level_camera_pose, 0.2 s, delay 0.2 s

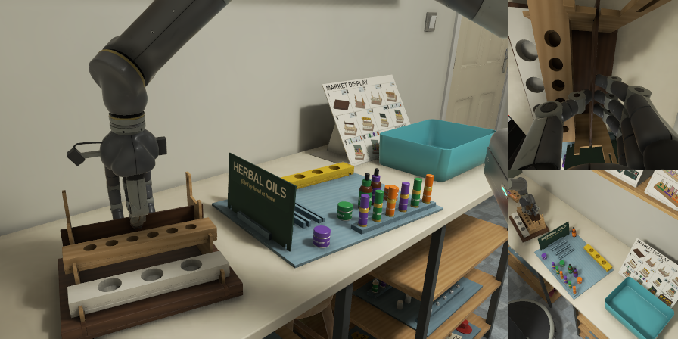R -228 353 718, -5 99 10, -42 -12 90, 0, tips 0 -13 175, 30 9 178, 0 10 178, -30 10 178. Base. Camera 475, 0 34 94, 100 0 0
R443588430495599510458488590000t500500500i500500500m500500500r500500500 B500500500

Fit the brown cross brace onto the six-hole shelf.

R443583430495599510458488590018t500486500i500514500m500514500r500513500
